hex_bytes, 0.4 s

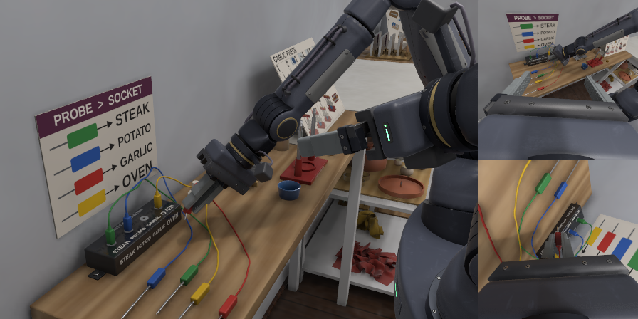R -85 413 754, -69 71 -15, -61 -68 -40, 12. L 125 172 481, -47 41 78, 84 -8 54, 110. Base. Camera 512, 0 39 92, 100 0 0

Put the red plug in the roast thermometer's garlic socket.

6798E29419BB5BA2C6FFF7FD7FC7FC800800800000800800800
